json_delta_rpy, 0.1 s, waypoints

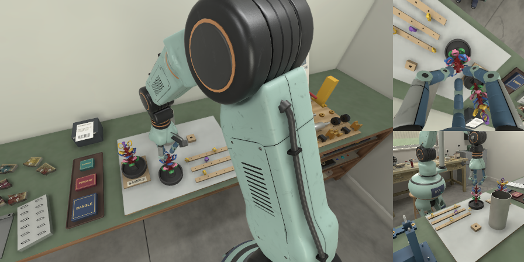R 443 12 177, 1 1 -100, 24 97 1, 20, tips 0 -18 147, 15 9 146, -16 9 147. Base. Camera 37 164 736, 56 -40 -73, -58 -82 0

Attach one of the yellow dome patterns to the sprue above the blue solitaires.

{"arm": {"position": {"x": -0.1, "y": -1.5, "z": -12.5}, "rotation": {"roll": 0.0, "pitch": 0.0, "yaw": 0.6}, "grip": 0.15, "thumb": {"thumb_x": 0.0, "thumb_y": -0.4, "thumb_z": -0.6}, "index": {"index_x": -0.4, "index_y": -0.7, "index_z": 0.0}, "middle": {"middle_x": -0.1, "middle_y": 0.1, "middle_z": 0.0}}, "base": {"forward": 0.1, "left": 0.2, "turn_left": 0.0}}
